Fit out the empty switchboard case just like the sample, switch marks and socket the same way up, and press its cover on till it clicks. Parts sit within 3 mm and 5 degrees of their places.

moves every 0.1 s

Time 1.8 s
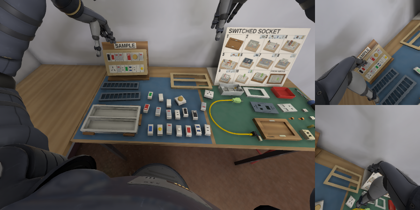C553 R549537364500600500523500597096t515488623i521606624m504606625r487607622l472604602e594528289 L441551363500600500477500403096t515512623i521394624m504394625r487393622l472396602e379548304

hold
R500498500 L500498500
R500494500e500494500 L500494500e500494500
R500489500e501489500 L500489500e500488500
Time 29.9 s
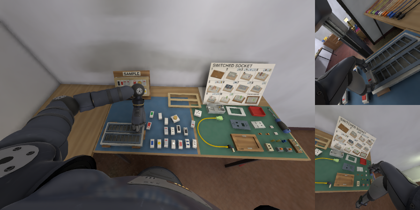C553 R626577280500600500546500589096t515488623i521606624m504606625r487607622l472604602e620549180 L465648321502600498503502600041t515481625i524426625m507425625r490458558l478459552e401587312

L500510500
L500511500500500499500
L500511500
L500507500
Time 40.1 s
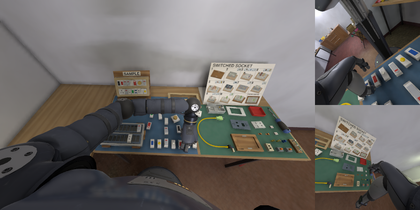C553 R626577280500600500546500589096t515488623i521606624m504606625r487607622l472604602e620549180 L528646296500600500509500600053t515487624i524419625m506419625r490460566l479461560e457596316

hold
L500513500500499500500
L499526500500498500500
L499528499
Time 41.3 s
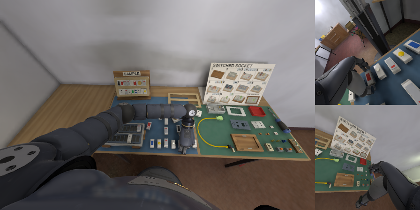C553 R626577280500600500546500589096t515488623i521606624m504606625r487607622l472604602e620549180 L528657296500600500507500600053t515487624i524419625m506419625r490460566l479461560e457601313

hold
Lt500495500i500505500m500505500
L500500500t500498500i500501500m500501500
Lt500494499i500502499m500502499r500500498l500499498
Lt500493499r500500497l501500497
Lt500492499i500504499m500504499l501500497
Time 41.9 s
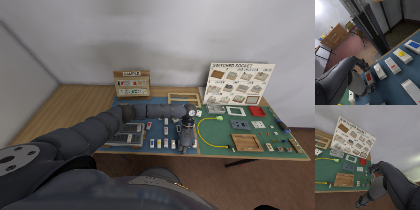C553 R626577280500600500546500589096t515488623i521606624m504606625r487607622l472604602e620549180 L528657296500600500507500600045t515483624i524423625m506423625r490460564l479461558e457600313

Lr500500497l500500497
Lr500500497
Lt500494500m500503500l500500498
L499494500i499503500r500500497l500499498
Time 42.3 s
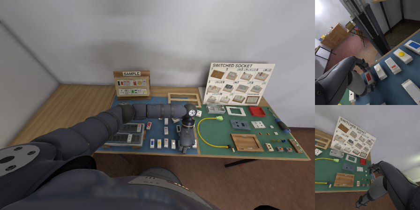C553 R626577280500600500546500589096t515488623i521606624m504606625r487607622l472604602e620549180 L528657296500600500507500600042t515481624i524425625m506424624r491460561l479461555e457600313

L499479500
L490466503t501494499i499504500m500503500r499499498l500499498
L472461507
L455469511e455488514
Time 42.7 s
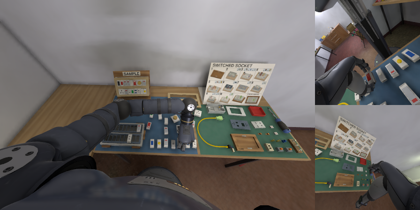C553 R626577280500600500546500589096t515488623i521606624m504606625r487607622l472604602e620549180 L522645297500600500507500600041t515481624i523425625m506425625r490459558l478460553e450597317

L444482514499499500500t500493499i500505500m500504499r500498499l500499499e445490509
L439493515499499500500
L437498515
L438500515
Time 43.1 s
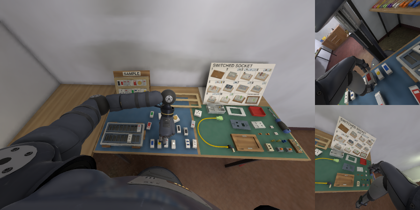C553 R626577280500600500546500589096t515488623i521606624m504606625r487607622l472604602e620549180 L501640303501600500506500600041t515481624i524425626m506425625r490458557l478459552e426593318

L438500515
L438500515500499501500
L437500515
L438500515
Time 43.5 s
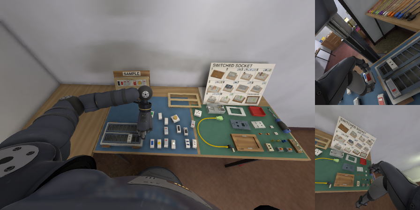C553 R626577280500600500546500589096t515488623i521606624m504606625r487607622l472604602e620549180 L471640310500600500505500600041t515481624i524425626m506425625r490458557l478459552e402588312

L438501515e455479479
L438500515e459478478
L438500516500499500500e463478477
L440501515e468479477
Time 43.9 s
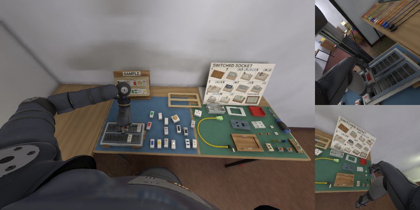C553 R626577280500600500546500589096t515488623i521606624m504606625r487607622l472604602e620549180 L445640317501600500505500600041t515481624i524425626m506425625r490458557l478459552e384579303

L443502514
L453506511
L469512508
L485513504
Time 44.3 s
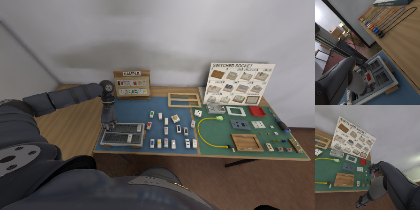C553 R626577280500600500546500589096t515488623i521606624m504606625r487607622l472604602e621549180 L425643322501600500504500600041t515481624i524425626m506425625r490458557l478459552e376574295

L495508502
L499503501
hold
L500501499
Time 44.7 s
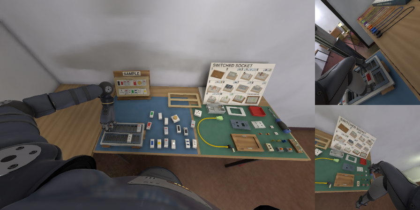C553 R626577280500600500546500589096t515488623i521606624m504606625r487607622l472604602e620549180 L423645322500600500504500600041t515481624i524425626m506425625r490458557l478459552e376574295

hold
hold
hold
L501504501498501499500t502493499i500504499m500503499
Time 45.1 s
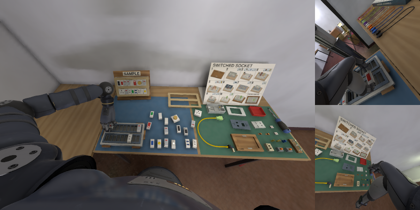C553 R626577280500600500546500589096t515488623i521606624m504606625r487607622l472604602e620549180 L424645322500600500504500600041t515481624i524425626m506425625r490458557l478459552e376574295

L501509501497502498500
L500511501
L500510500
L500511500
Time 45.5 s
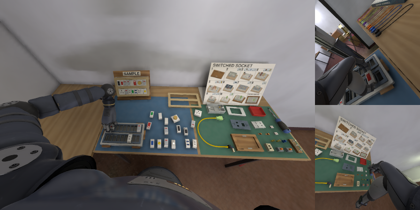C553 R626577280500600500546500589096t515488623i521606624m504606625r487607622l472604602e620549180 L424650322502600497506503600041t516481624i524425625m506426625r490458557l478459552e377576296

L500511500
L500507500
hold
hold
hold
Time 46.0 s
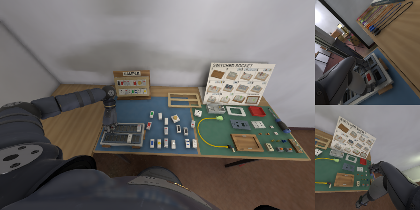C553 R626577280500600500546500589096t515488623i521606624m504606625r487607622l472604602e620549180 L424652322502600497506502600041t516481624i524425625m506426625r490458557l478459552e378578296

L500503500t500496500i500502500m500501500
L500507500t499500500i500501500m500500501
Lt500501500i500498500m500498500
L501499500t500503500i500497500m500497500
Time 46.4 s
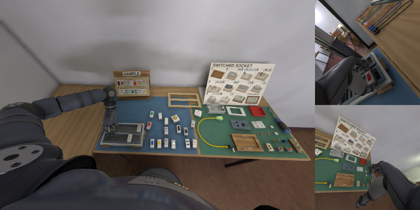C553 R626577280500600500546500589096t515488623i521606624m504606625r487607622l472604602e620549180 L424654322502600497506503600043t516482624i524425625m506425626r490458557l478459552e378578296

L503485499501500500500t500504500i500496500m500496500
L509473496502500500500t500505500i500496500m500496500r500500502l500500502
L529476489502499500500t500503500l501502503
L550485483m500498500r500503504l500501503
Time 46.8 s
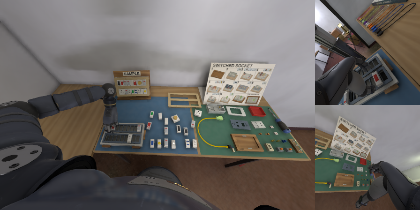C553 R626577280500600500546500589096t515488623i521606624m504606625r487607622l472604602e621549180 L430646320502600500505500600052t516487624i524420625m506420625r490458559l478459554e378576297

L562493480500498501500i499499500r500502504l501502503e524515521
L564498480l501502503
L563500479500498500500r500500502l501501503
L562500478r500500502
